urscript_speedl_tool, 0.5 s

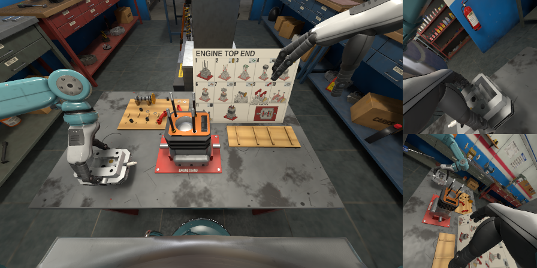R 217 167 251, 0 100 0, -86 0 50, 96, tips 16 -12 123, 21 105 124, 4 106 126. L -307 385 163, -1 100 0, -6 0 100, 80, tips 15 1 125, 21 -94 125, 4 -94 125. Base. Head 0 55. Camera 497, 0 82 57, 100 0 0

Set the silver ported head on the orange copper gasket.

speedl(in_tool([0.000, 0.000, 0.000, 0.00, 0.00, 0.00]), a=5) # right
rq_move(1) # right
set_thumb([0.000, 0.000, 0.000]) # right
set_index([0.000, 0.000, 0.000]) # right
set_middle([0.000, 0.000, 0.000]) # right
speedl(in_tool([-0.063, 0.016, -0.089, 0.01, -0.01, -0.72]), a=5) # left
rq_move(82) # left
set_thumb([0.000, 0.000, 0.000]) # left
set_index([0.000, 0.000, 0.000]) # left
set_middle([0.000, 0.000, 0.000]) # left
set_base([0.000, 0.000, 0.000])
set_head([0.00, 0.00])
